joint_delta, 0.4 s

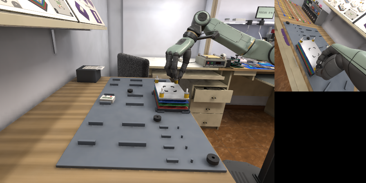R joints 16 -2 118 31 -92 -48, 496 4 103, 1 3 -100, 76 64 2, 17, tips 20 38 148, 31 73 150, 8 74 149, -14 52 67. Torso joints 709. Base. Camera 570 716 281, 14 -92 -36, -99 -16 3

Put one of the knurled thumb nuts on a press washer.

R421433565315628797485t501512497i499493498m500495498r500500500 B500500500
